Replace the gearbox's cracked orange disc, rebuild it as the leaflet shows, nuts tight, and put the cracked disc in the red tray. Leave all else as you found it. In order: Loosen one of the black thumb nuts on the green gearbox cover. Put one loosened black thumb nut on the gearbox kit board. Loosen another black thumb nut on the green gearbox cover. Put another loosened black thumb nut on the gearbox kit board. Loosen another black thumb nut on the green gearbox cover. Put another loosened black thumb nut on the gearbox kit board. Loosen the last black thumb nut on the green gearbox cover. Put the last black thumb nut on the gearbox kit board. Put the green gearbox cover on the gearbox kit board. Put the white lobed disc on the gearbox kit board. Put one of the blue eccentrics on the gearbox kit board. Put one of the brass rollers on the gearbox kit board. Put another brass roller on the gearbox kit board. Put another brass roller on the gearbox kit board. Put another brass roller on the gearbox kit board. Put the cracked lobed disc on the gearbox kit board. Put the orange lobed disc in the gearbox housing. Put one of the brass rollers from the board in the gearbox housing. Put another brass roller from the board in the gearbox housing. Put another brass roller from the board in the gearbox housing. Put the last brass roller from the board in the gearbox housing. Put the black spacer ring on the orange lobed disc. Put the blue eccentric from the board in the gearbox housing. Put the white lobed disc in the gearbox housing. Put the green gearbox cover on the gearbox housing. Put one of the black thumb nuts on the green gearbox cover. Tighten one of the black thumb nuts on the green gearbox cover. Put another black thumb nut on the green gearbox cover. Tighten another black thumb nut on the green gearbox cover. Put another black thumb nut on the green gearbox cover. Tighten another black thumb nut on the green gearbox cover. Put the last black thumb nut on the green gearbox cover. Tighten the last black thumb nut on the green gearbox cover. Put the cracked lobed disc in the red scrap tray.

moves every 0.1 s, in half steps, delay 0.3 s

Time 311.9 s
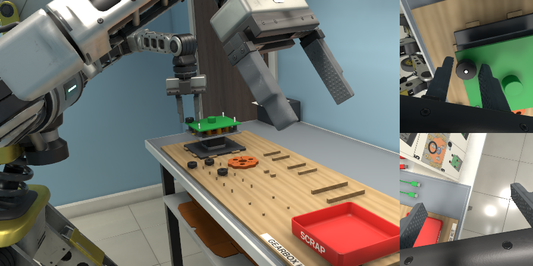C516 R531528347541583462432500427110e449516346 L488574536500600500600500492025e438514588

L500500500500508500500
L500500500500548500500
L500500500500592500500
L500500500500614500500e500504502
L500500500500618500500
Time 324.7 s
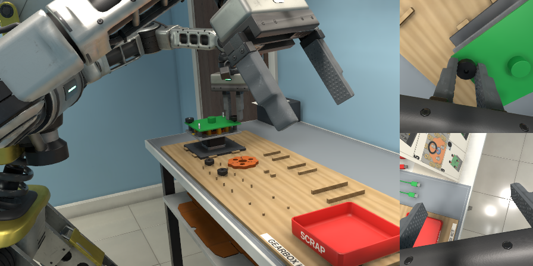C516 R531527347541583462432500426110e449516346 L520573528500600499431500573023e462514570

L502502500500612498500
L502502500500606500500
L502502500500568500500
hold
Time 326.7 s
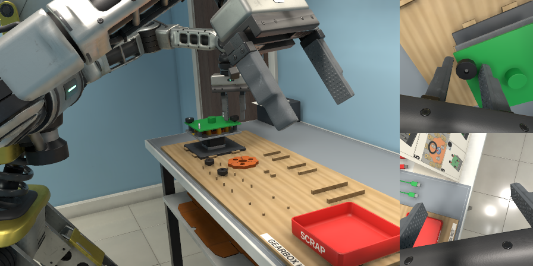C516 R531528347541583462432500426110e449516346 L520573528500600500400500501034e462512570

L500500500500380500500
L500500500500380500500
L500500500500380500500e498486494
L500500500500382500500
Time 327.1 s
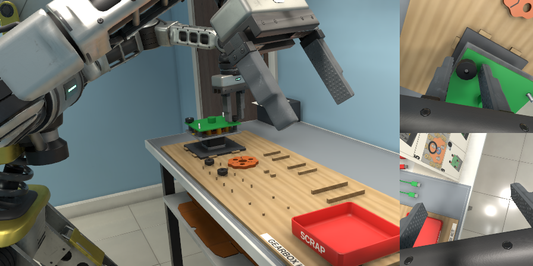C516 R531528347541583462432500427110e449516346 L520573528500600500444500417034e461509569

L500498500500382500500e498482492
L500500500500380500500
L500500500500380500500e498482492
L500500500500380500500
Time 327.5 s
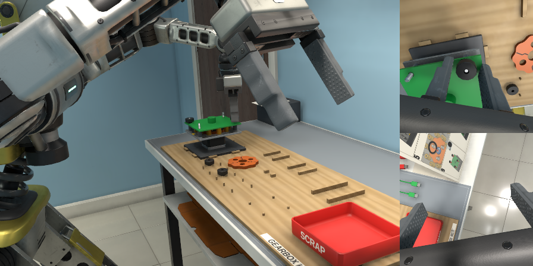C516 R531527347541583462432500427110e449516346 L520573528500600500517500401034e461506567

L500500500500380500500e500500500
L500500500500382500500
L500500500500382500500e498504504
L500500500500380498500
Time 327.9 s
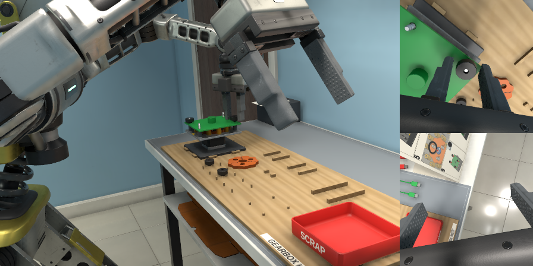C516 R531528347541583462432500427110e449516345 L520573528500600500587500451034e461504566

L500500500500380500500
L500500500500388500500
L500500500500430500500
L500500500500474500500
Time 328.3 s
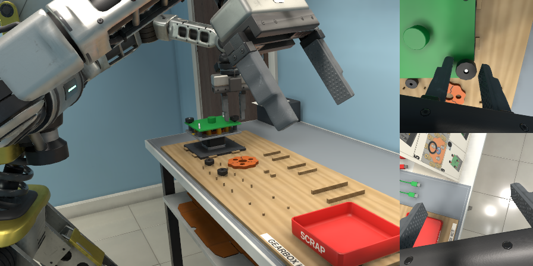C516 R531528347541583462432500427110e449516346 L520573528500600500589500545034e461504566

hold
hold
L500500500500500500480
hold
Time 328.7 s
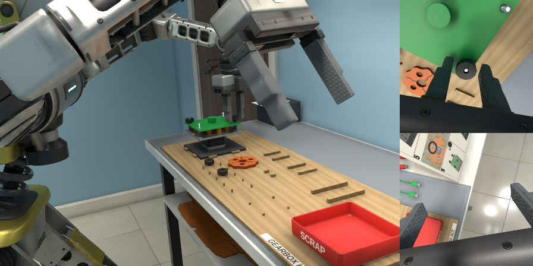C516 R531527347541583462432500427110e449516346 L520573528500600500578500563034e461503565

hold
hold
L500500500500508500500
L500500500500550500500e500502502
L500500500500594500500
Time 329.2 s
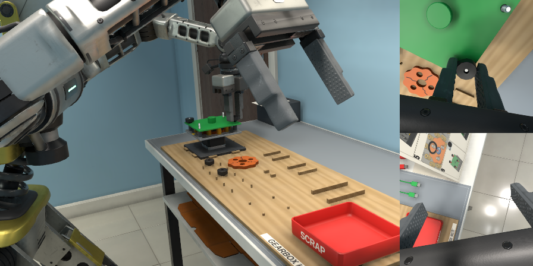C516 R531528347541583462432500426110e449516346 L520573528500600500578500563024e461503565

L500500500500616500500
L500500500500620500500e502516508
L500500500500620500500
L500500500500620500500e502514506
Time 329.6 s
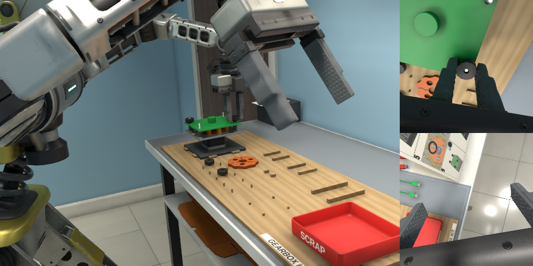C516 R531528347541583462432500426110e449516345 L520573528500600500599500511024e461505567

L500500500500620500500
L500500500500620500500e502512504
L500500500500620500500
L500500500500620500500
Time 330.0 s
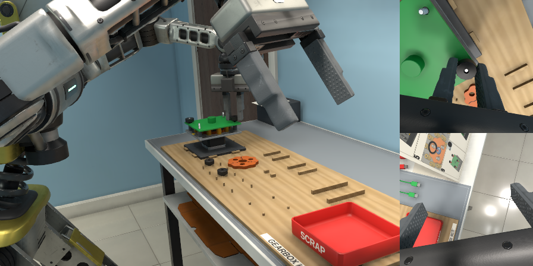C516 R531528347541583462432500426110e449516345 L520573528500600500572500430024e461509568

L500500500500620500500e502512504
L500500500500622500500
L500500500500622500500e502510502
L500500500500620500500
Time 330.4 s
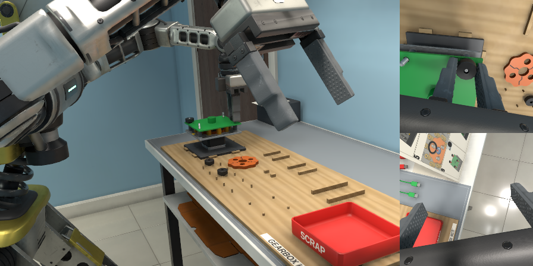C516 R531528347541583462432500427110e449516346 L520573528500600500492500400024e461511569

L500500500500620500500e502510502
L500500500500620500500
L500500500500620500500e504508500
L500500500500620500500
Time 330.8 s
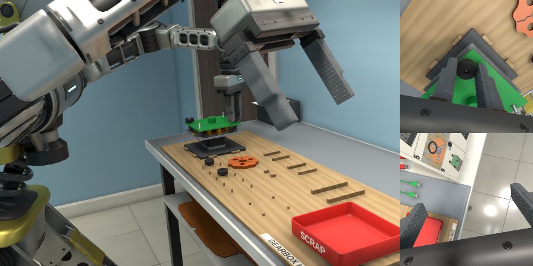C516 R531528347541583462432500427110e449516346 L520573528500600500417500444024e462514570

L500500500500620500500
L500500500500620500500e502506500
L500500500500620500500
L500500500500622500500
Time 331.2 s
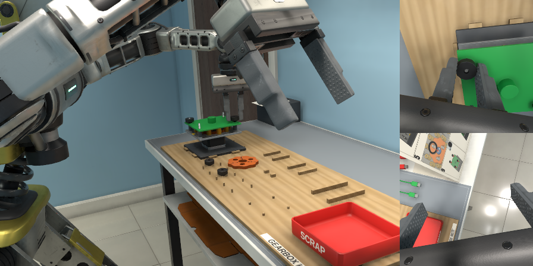C516 R531527347541583462432500426110e449516346 L520573528500600500404500528024e462517571

L500500500500622500500e502506500
L500500500500620500500
L500500500500620500500
L500500500500612500500e502506500
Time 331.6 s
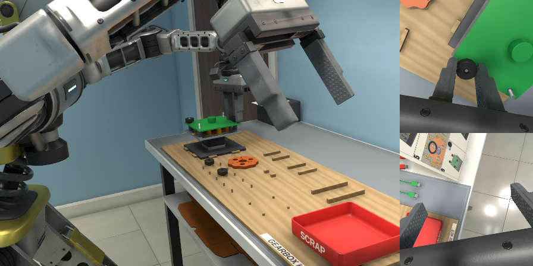C516 R531528347541583462432500427110e449516346 L520573528500600500461500592024e462518571

L500500500500572500500
hold
hold
hold
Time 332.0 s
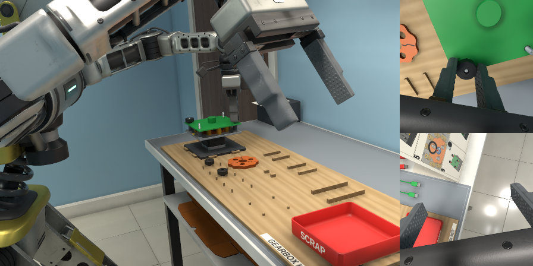C516 R531527347541583462432500426110e449516345 L520573528500600500531500595024e462519571

L500500500500496500514
L500500500500484500510
L500500500500444500500
L500500500500404500500e498494500
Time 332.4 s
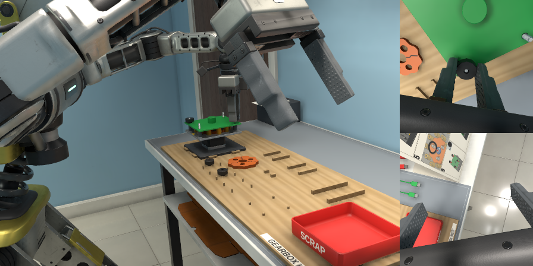C516 R531528347541583462432500426110e449516345 L520573528500600500533500594036e462519571

L500500500500384500500
L500500500500380500500e500492498
L500500500502380500500
L500500500502382500500e500488496
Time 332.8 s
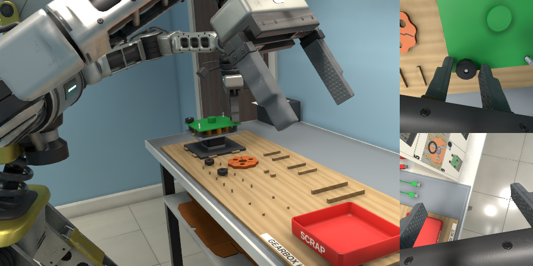C516 R531528347541583462432500427110e449516346 L520573528500600500476500597034e462518571

L500500500500382500500
L500500500500380500500e498488498
L500500500500380500500
L500500500500380500500
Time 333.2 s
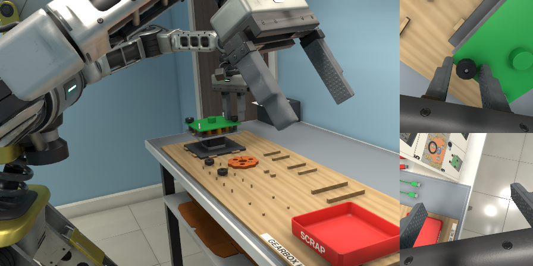C516 R531528347541583462432500426110e449516346 L520573528500600500410500544034e462517571

L500500500500380500500e498486496
L500500500500380500500
L500498500500382500500
L500500500500382500500e498490498
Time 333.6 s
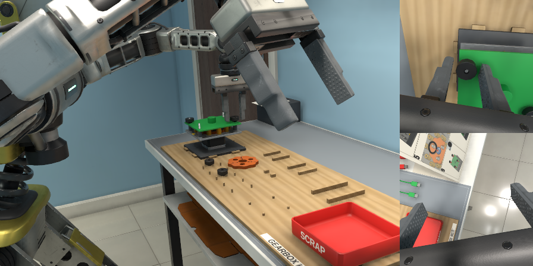C516 R531528347541583462432500427110e449516345 L520574528500600500409500458034e462514570

L500500500500380500500
L500500500500380500500e498486496
L500502500500380500500
L500500500500380500500e498484494
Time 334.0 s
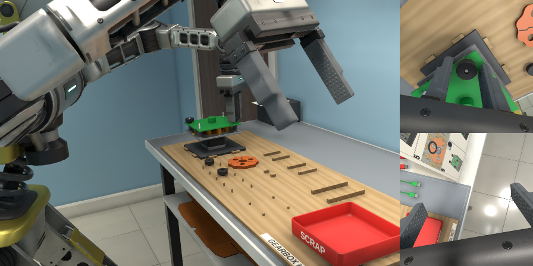C516 R531527347541583462432500426110e449516346 L520573528500600500485500401034e462512569

L500500500500380500500
L500498500500380500500
L500500500500382500500e498484494
L500500500500382500500
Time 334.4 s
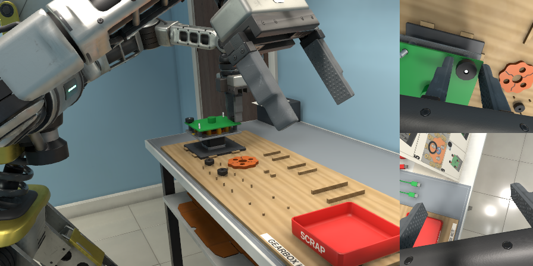C516 R531528347541583462432500427110e449516345 L520574528500600500558500419034e461509568

L500500500500380500500
L500500500500380500500e496482492
L500500500500380500500
L500498500500390498500
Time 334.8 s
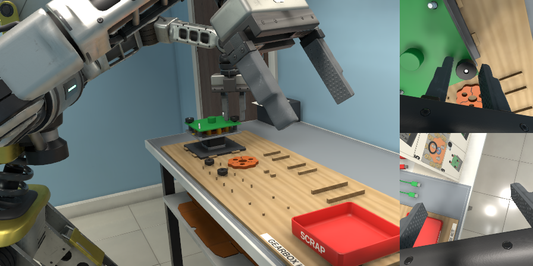C516 R531527347541583462432500427110e449516345 L520574528500600500600500493034e461506567

L500500500500430500500
L500500500500474500500
hold
hold
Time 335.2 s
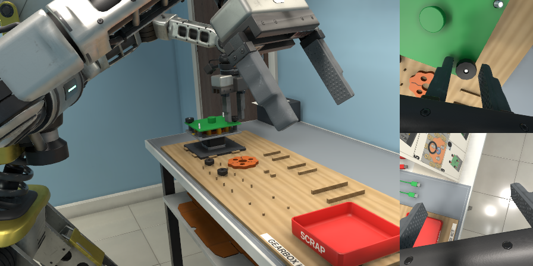C516 R531527347541583462432500427110e449516346 L520573528500600500578500563034e461503566

L500500500500500500480
hold
hold
hold
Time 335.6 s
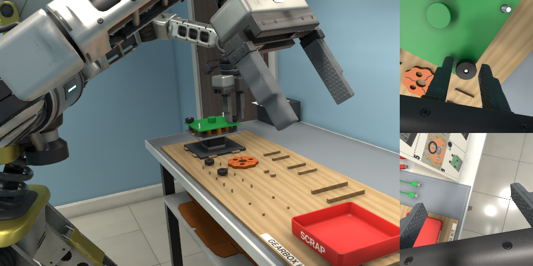C516 R531527347541583462432500426110e449516346 L520574528500600500577500563025e461503566

L500500500500508500500
L500500500500550500500e502502500
L500500500500594500500
L500500500500616500500
L500500500500620500500e504516506
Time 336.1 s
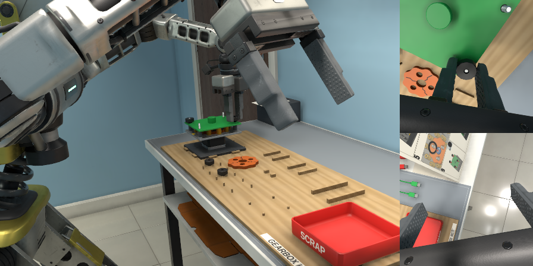C516 R531528347541583462432500426110e449516346 L520574528500600500581500558025e461503566

L500500500500620500500
L500500500500620500500
L500500500500620500500e502512504
L500500500500620500500
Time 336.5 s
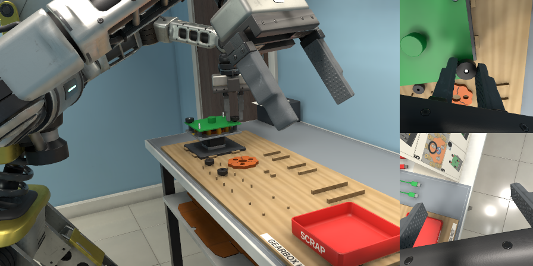C516 R531528347541583462432500426110e449516345 L520574528500600500595500468025e461507568

L500500500500620500500
L500500500500620500500e502512504
L500500500500622500500
L500500500500622500500
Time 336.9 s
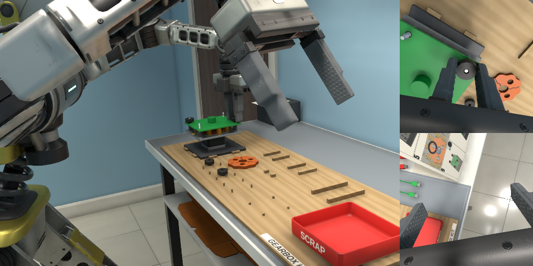C516 R531528347541583462432500427110e449516346 L520574528500600500535500406025e461511569

L500500500500620500500e502510502
L500500500500620500500
L500500500500620500500
L500500500500620500500e502508502
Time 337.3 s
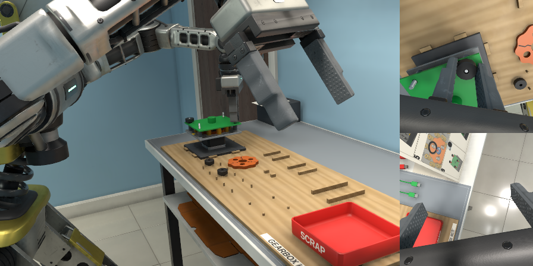C516 R531528347541583462432500426110e449516346 L520574528500600500450500414025e462513570

L500500500500620500500
L500500500500620500500
L500500500500622500500e502506500
L500500500500622500500
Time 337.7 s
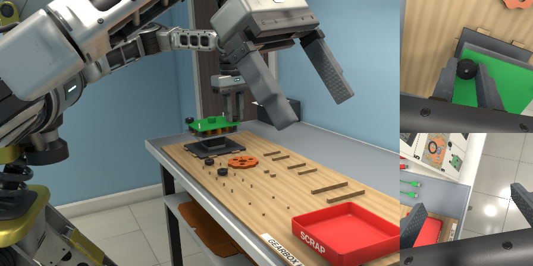C516 R531527347541583462432500426110e449516345 L520574528500600500404500473025e462515570

L500500500500620500500
L500500500500620500500e502506500
L500500500500620500500
L500500500500620500500
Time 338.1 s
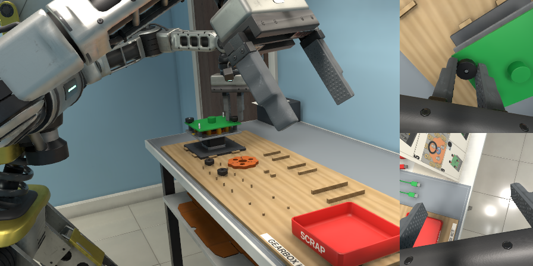C516 R531528347541583462432500427110e449516345 L520574528500600500425500567025e462518571

L500500500500620500500e502506500
L500500500500612500500
L500500500500572500500
L500500500500528500500
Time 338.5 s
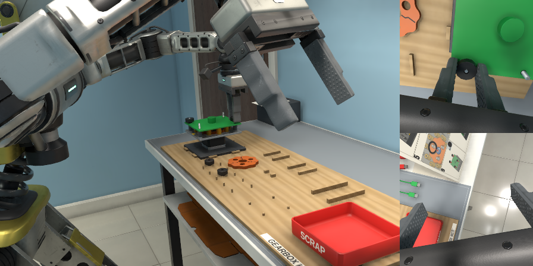C516 R531527347541583462432500427110e449516346 L520574528500600500504500600025e462519571

hold
hold
L500500500500494500514
L500500500500482500509
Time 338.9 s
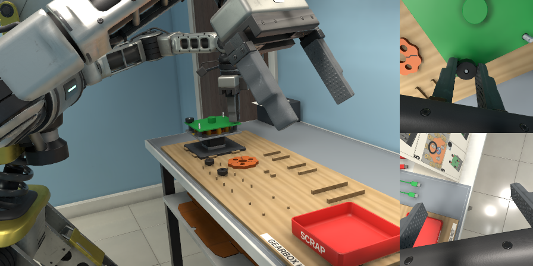C516 R531527347541583462432500426110e449516346 L520574528500600500536500593025e462520571

L500500500500444500500
L500500500500404500500e500490498
L500500500500386500500
L500500500500382500500
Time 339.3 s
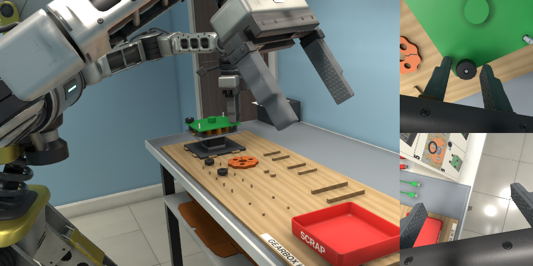C516 R531528347541583462432500426110e449516346 L520574528500600500517500598034e462520571

L500502500500380500500e500490496
L500500500500380500500
L500498500500380500500
L500500500500380502500e500490496
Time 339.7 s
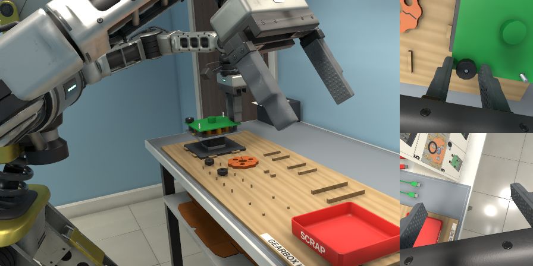C516 R531528347541583462432500427110e449516345 L520574528500600500437500577034e462518571

L500500500500380500500
L500500500500382500500
L500500500500382500500e498488498
L500500500500380500500
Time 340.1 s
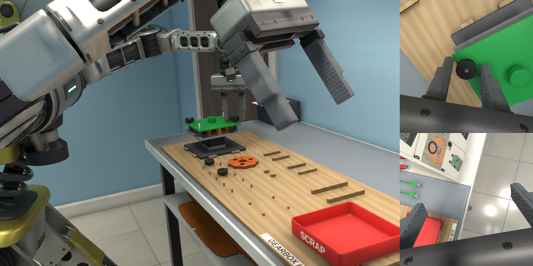C516 R531528347541583462432500426110e449516346 L520574528500600500401500511034e462516570

L500498500500380500500
L500500500500380500500e498488496
L500500500500380500500
L500500500500382500500e498484496
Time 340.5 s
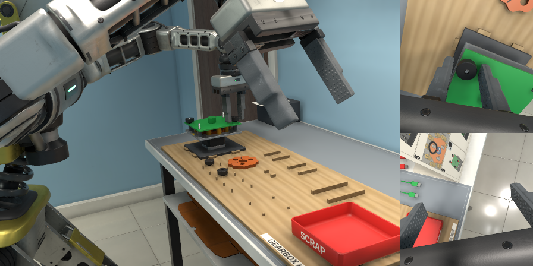C516 R531527347541583462432500427110e449516346 L520574528500600500428500431034e462514570

L500500500500382500500
L500500500500380500500
L500500500500380500500e498486494
L500500500500380500500
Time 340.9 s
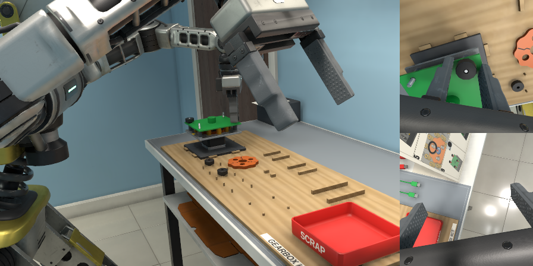C516 R531527347541583462432500426110e449516345 L520574528500600500507500400034e462511569

L500500500500380500500
L500500500500380500500e498484494
L500500500500382500500
L500500500500382498500e496480492
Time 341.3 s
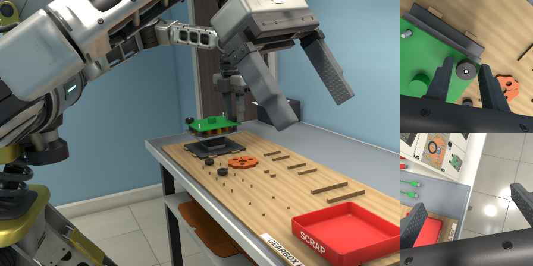C516 R531528347541583462432500427110e449516346 L520574528500600500581500442034e461508568

L500500500500380500500
L500498500500388500500
L500500500500430500500
L500500500500474500500
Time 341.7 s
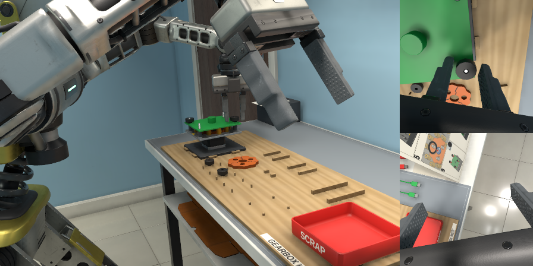C516 R531528347541583462432500427110e449516346 L520574528500600500597500525034e461505566

hold
hold
L500500500500500500480
hold
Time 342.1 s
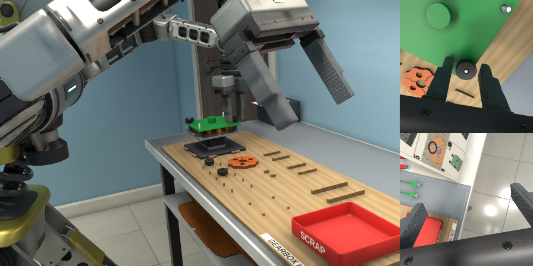C516 R531528347541583462432500427110e449516346 L520574528500600500577500563034e461504566

hold
hold
L500500500500508500500
L500500500500550500500e500502502
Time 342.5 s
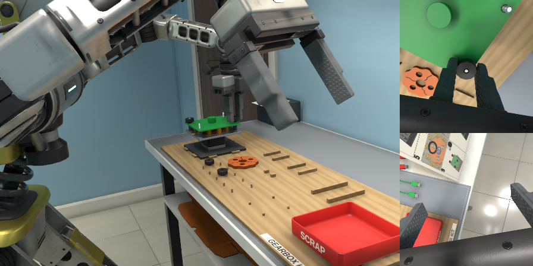C516 R531527347541583462432500426110e449516346 L520574528500600500577500564024e461504566

L500500500500594500500
L500500500500616500500e502516508
L500500500500620500500
L500500500500620500500e500514508
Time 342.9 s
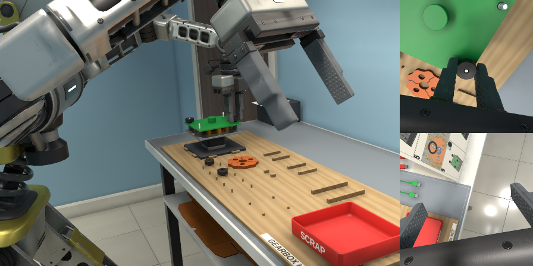C516 R531527347541583462432500426110e449516346 L520574528500600500594500533024e461505566

L500500500500620500500
L500500500498622500500e500512506
L500500500498622500500
L500502500498620500500
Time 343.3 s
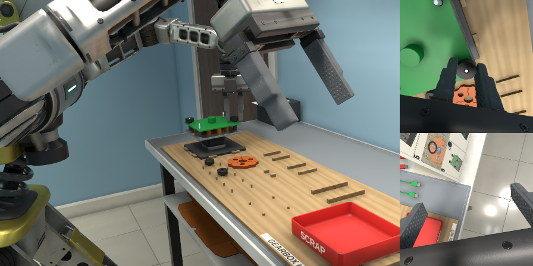C516 R531528347541583462432500427110e449516345 L520574528500600501585501448024e461508568

L500502500498620500500e502510504
L500500500500620500500
L500500500500620500500
L500500500500620500500
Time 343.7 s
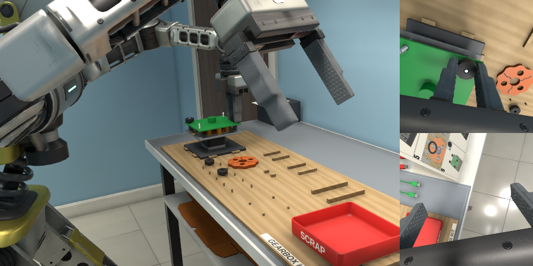C516 R531527347541583462432500426110e449516346 L520574528500600500514500401023e462511569

L500500500500622500500e502510502
L500502500500622500500
L500502500500620502500e502506500
L500500500500620502500
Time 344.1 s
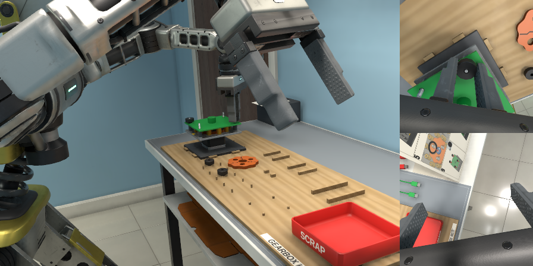C516 R531528347541583462432500427110e449516346 L520574528501600500432501427023e462514570

L500500500500620502500
L500500500500620502500e502512502
L500500500500620500500
L500502500500622500500e502506500
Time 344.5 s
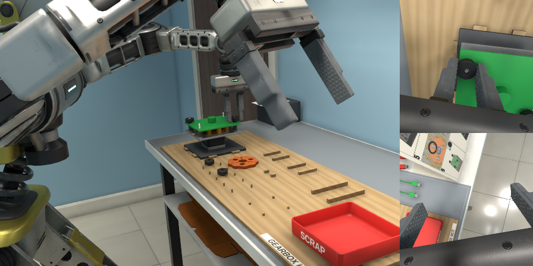C516 R531527347541583462432500426110e449516346 L520574528501600500400501507023e462516571

L500502500500622500500
L500502500500620500500
L500500500500620500500e502506500
L500500500500620500500
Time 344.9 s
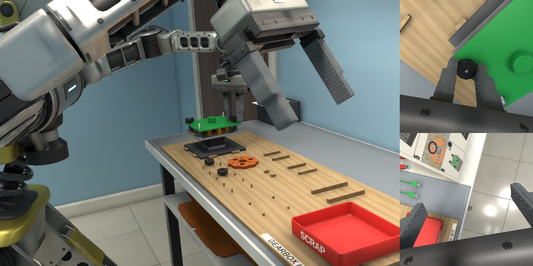C516 R531528347541583462432500427110e449516345 L520574528500600500434500575023e462518571

L500502500500612500500
L500500500500572500500
L500500500500528500500
hold
